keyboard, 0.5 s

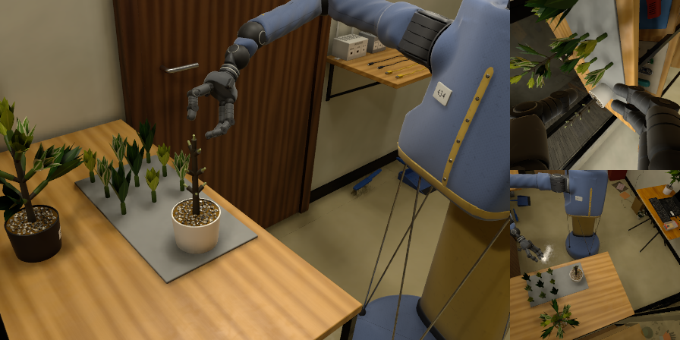R -121 617 1233, -33 46 -83, 70 71 11, 58, tips 0 -41 176, 15 39 178, -15 39 178. Base. Camera 772, 2 53 85, 100 -4 0

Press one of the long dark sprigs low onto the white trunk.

> a58 f20 w74 i4 e11 l16
